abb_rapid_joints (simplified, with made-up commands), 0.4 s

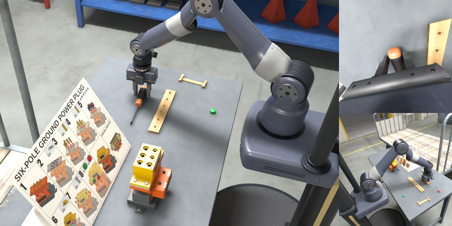R joints 11 61 71 1 49 74, 586 -101 833, 0 1 -100, -100 -7 0, 40. Torso joints 541. Base. Camera 187 1100 1893, 17 -72 -68, -96 -27 4
MoveAbsJ [11.1,60.7,70.5,0.8,49.0,74.2], v10, fine, tool0;
g_MoveTo 39.7;
Set_torso [541.1];
Set_base [0.0,0.0,0.0];

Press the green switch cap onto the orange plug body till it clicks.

MoveAbsJ [11.0,60.7,70.5,0.6,48.9,74.3], v10, fine, tool0;
g_MoveTo 47.3;
Set_base [-0.1,-0.1,0.0];
